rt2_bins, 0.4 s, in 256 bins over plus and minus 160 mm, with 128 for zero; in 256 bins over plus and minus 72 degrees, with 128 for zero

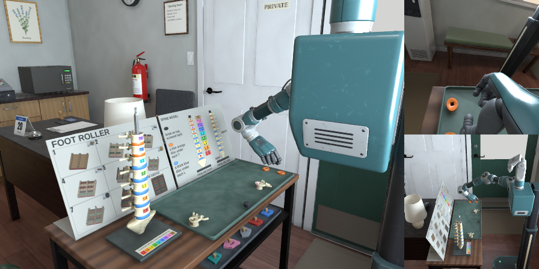R 418 -507 62, -16 -39 -91, -92 39 0, 22, tips 17 21 106, 17 73 108, 6 44 74, -10 40 66, -22 39 60. Base. Camera -90 606 522, 61 -75 -27, -78 -63 -1

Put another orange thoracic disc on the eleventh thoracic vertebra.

0 126 122 125 128 128 130 195 128 128 128 128 128 128 128 128 128 128 128 128 128 128 128 128 128 128
